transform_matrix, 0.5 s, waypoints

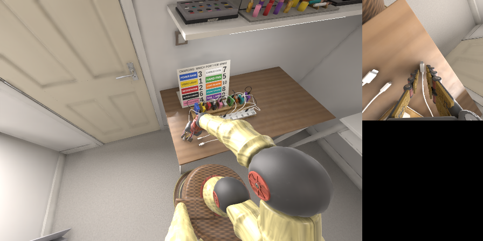R 383 162 26, 11 30 -95, 34 89 31, 21. Base. Camera 40 193 814, 51 0 -86, 1 -100 0
matrix: -0.934 0.342 0.108 0.383 0.358 0.886 0.295 0.162 0.005 0.314 -0.949 0.026; gripper: 0.021
base: 0.000 0.000 0.000

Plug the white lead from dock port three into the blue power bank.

matrix: -0.932 0.345 0.112 0.383 0.363 0.884 0.293 0.162 0.002 0.314 -0.949 0.026; gripper: 0.000
